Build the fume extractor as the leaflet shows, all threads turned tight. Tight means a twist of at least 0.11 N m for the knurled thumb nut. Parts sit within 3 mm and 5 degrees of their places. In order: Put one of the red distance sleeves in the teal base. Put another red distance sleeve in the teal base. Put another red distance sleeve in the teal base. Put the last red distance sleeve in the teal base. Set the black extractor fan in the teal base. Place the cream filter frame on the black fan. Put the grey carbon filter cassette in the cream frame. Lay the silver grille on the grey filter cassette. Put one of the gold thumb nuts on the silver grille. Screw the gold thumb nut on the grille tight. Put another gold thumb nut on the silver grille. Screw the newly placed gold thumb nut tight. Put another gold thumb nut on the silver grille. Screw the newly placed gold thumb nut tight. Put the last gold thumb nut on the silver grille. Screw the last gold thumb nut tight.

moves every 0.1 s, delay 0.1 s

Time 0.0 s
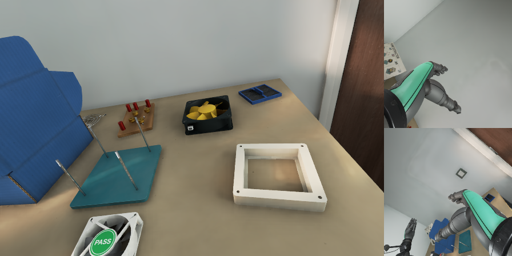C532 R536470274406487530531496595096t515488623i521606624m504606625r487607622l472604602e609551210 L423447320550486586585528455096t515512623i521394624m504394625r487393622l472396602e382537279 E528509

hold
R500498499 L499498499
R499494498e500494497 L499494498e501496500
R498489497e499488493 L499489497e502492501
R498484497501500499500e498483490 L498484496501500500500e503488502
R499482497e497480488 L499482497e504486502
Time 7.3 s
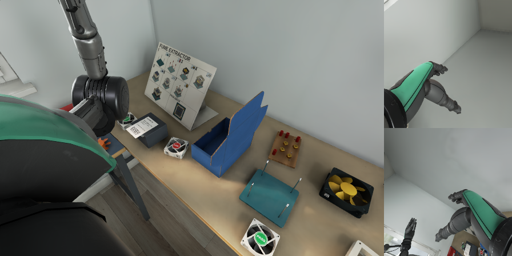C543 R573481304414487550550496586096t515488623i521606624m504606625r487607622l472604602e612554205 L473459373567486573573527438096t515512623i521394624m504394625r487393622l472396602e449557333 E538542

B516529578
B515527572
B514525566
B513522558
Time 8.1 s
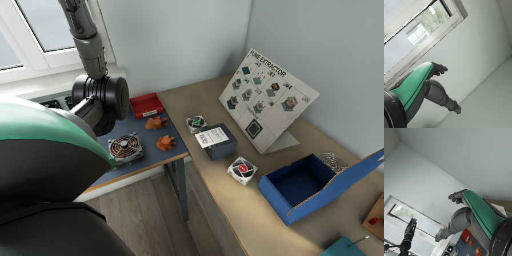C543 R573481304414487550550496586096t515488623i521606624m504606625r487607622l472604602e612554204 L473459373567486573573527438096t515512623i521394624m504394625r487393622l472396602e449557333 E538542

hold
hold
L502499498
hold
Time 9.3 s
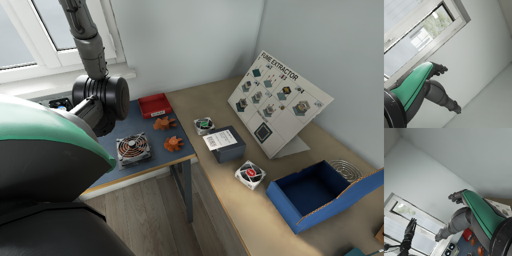C543 R573481304414487550550495586096t515488623i521606624m504606625r487607622l472604602e612554205 L473459373567486573573528438096t515512623i521394624m504394625r487393622l472396602e450557333 E538542

R502523502e503521500 L503523502e552522500
R502521500e504521500 L502521501e549517500
R500515499e504517501 L500516500e544510498
R498506497 L498507498e538500496
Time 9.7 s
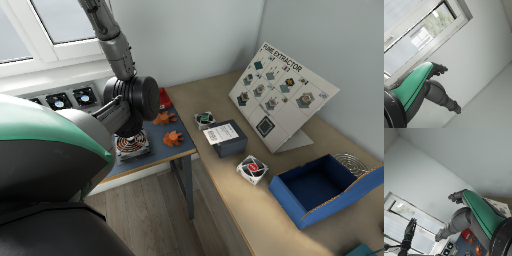C544 R572481303414487550551496586096t515488623i521606624m504606625r487607622l472604602e612554203 L472459371567486573573528438096t515512623i521394624m504394625r487393622l472396602e467557331 E538542

Le524495495
R498498498 L498498498
hold
hold
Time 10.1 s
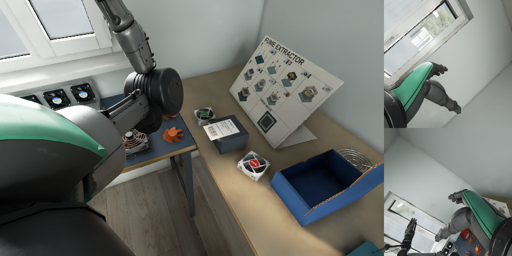C544 R571480302414487550550495586096t515488623i521606624m504606625r487607622l472604602e612553203 L471457370567485573573528438096t515512623i521394624m504394625r487393622l472396602e477554330 E538542

hold
E487501
E463502
E430503
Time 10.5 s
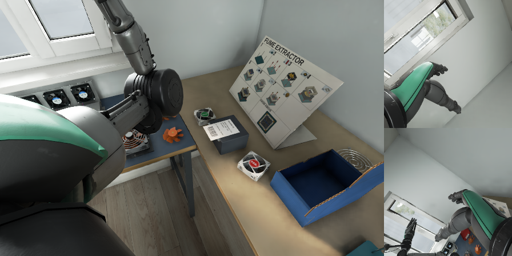C544 R571480302414487549550496587096t515488623i521606624m504606625r487607622l472604602e612553203 L470458370566486573574528439096t515512623i521394624m504394625r487393622l472396602e476554329 E538542

E397505
E369506
E349507
E340508
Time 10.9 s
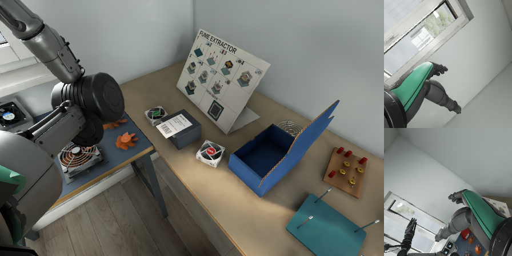C546 R541480323402487516517495599096t515488623i521606624m504606625r487607622l472604602e614552245 L422457352537485592591528468096t515512623i521394624m504394625r487393622l472396602e443554316 E517543

E342508
E355507
E378506
E409504
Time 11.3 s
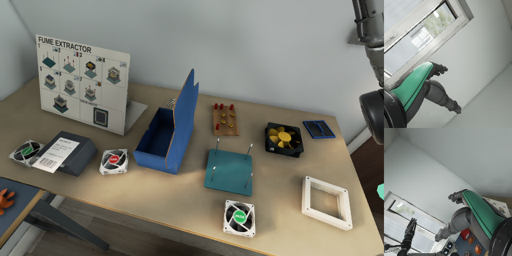C548 R474479331413487453453495588096t515488623i521606624m504606625r487607622l472604602e580552313 L363457281473486595591528530096t515512623i521394624m504394625r487393622l472396602e401553265 E480545

E445503
hold
hold
hold
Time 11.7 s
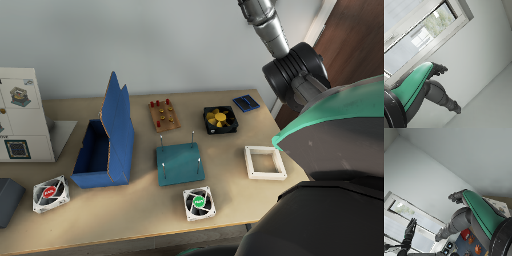C548 R444479319431487429428495570096t515488623i521606624m504606625r487607622l472604602e550552334 L353457238445486582578528556096t515512623i521394624m504394625r487393622l472396602e394553234 E462546

hold
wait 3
R500498500498499501500
R500495501494498502500
R500490502488496503500e499500500
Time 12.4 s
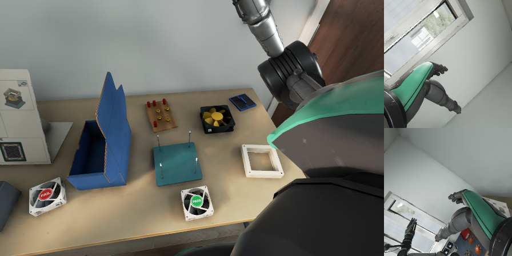C548 R443479318432486428427496569096t515488623i521606624m504606625r487607622l472604602e549552335 L353456236444486582577528557096t515512623i521394624m504394625r487393622l472396602e394553233 E461546

R500485504480493505500e499498501
R500480509473491508500e498498501
R500477516466489509500e495501500
R501473524459487511500e494500500
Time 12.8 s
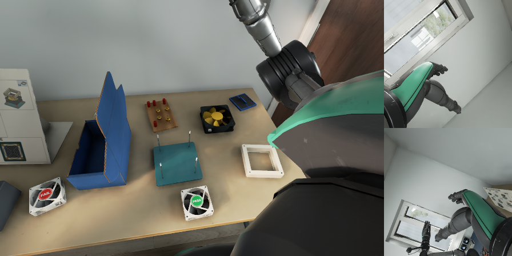C548 R443472320441463429421508561096t515488623i521606624m504606625r487607622l472604602e548552335 L353456236444486582577528557096t515512623i521394624m504394625r487393622l472396602e394553233 E461546

R501474535453485512500e494501500
R502478548447483513500e493500501
R502485561441482515500
R501497575436483516500
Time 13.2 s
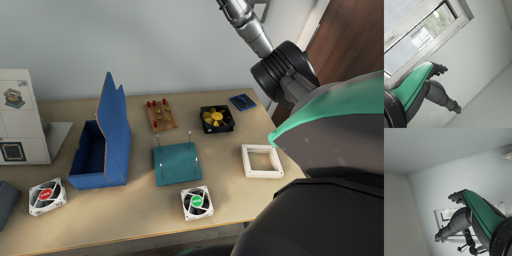C548 R445460335463417459408525532096t515488623i521606624m504606625r487607622l472604602e545552335 L353456236444485582577528557096t515512623i521394624m504394625r487393622l472396602e394553233 E461546

R500512585433484518500
R499531591431485520500
R499551592429488523500e491502499
R506561590428490526500e495497501
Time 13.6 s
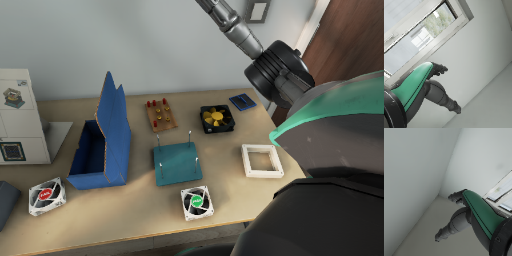C548 R446463372488410541401509489096t515488623i521606624m504606625r487607622l472604602e542553335 L353456236444486582577528557096t515512623i521394624m504394625r487393622l472396602e394553233 E461546

R517564583429493530500e500493502
R524570572430497533500e502493502
R526572558433501535500e502491502
R526572542437505535500e503491502
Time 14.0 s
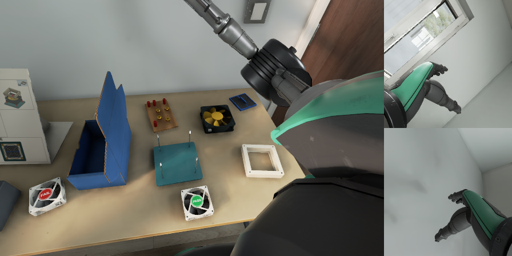C548 R451493409503485599410457496096t515488623i521606624m504606625r487607622l472604602e541551335 L353456236444486582577528557096t515512623i521394624m504394625r487393622l472396602e394553233 E461546

R523569526441508534500e503492502
R520565512444511531500e502493501
R517559501448513528500e502493501
R517554497451515524500e502493501
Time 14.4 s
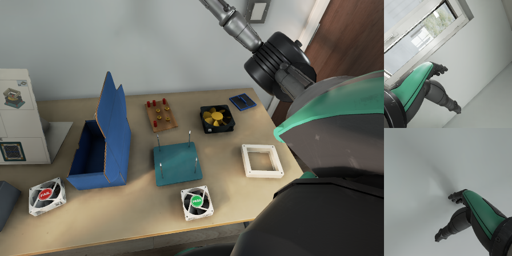C548 R460524420498565576440439551096t515488623i521606624m504606625r489607621l472604602e542548336 L353456236444486582577528557096t515512623i521394624m504394625r487393622l472396602e394553233 E461546

R513547494456515521500r498501500e499494502
R510536489462514517500e500493502
R508526484468513513500e500494501
R507517482474511510500e500495501
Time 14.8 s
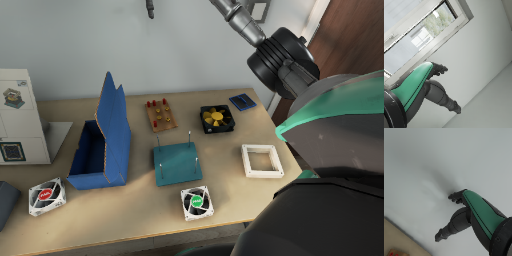C548 R465545414483595525470470591096t515488623i521606624m504606625r487607622l472604602e543546336 L353456236444486582577528557096t515512623i521394624m504394625r487393622l472396602e394553232 E461546

R505511485480508507500e499497501
R504507490486505504500e499498501
R502505495492503502500e499498501
R500502499496501501500
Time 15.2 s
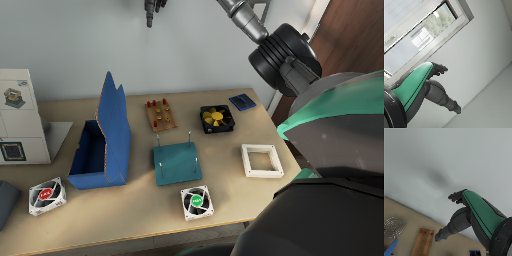C548 R467551407474596499484497599096t515488623i521606624m504606625r487607622l472604602e543545337 L353456236444485582577527557096t515512623i521394624m504394625r487393622l472396602e394553233 E461546

hold
R500499499500500500500
hold
hold
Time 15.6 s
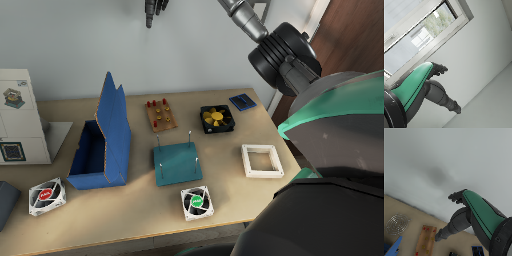C548 R467552407473596495485500599096t515488623i521606624m504606625r487607622l472604602e543545336 L353456236444486582577528557096t515512623i521394624m504394625r487393622l472396602e394553233 E461546

Rr500499500
Ri501500500m501500500r500480501l501492504
Ri502500500m502500500r501448487l503463506
Ri502500500r503438457l507439486
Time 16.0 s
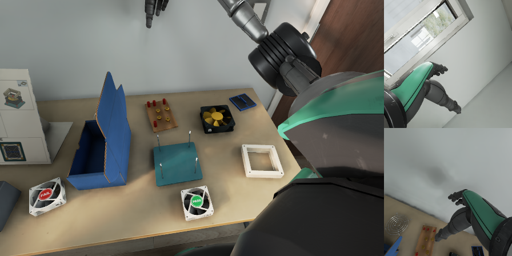C548 R467552407473596496485500599096t515488623i522606624m505606625r487592623l473598605e543545336 L353456236444486582577528557096t515512623i521394624m504394625r487393622l472396602e394553233 E461546

Rr503460448l506448460
Rr502487465l504475456
Rl500497475
Rl500500492
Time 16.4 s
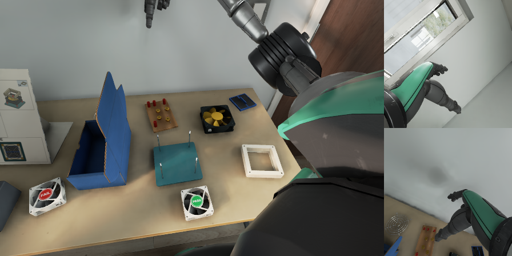C548 R467552407473596496485500599096t515488623i523606624m506606625r490539571l479538567e543545337 L353456236444486582577528557096t515512623i521394624m504394625r487393622l472396602e394553233 E461546

R500502500t500502501i500494501m500497500r500501496l500501495
R500511500t500508501i500489501m500492500r500501496
R501523500t500511501i501486501m500488500
R501537500t500512501i501488500m500488500
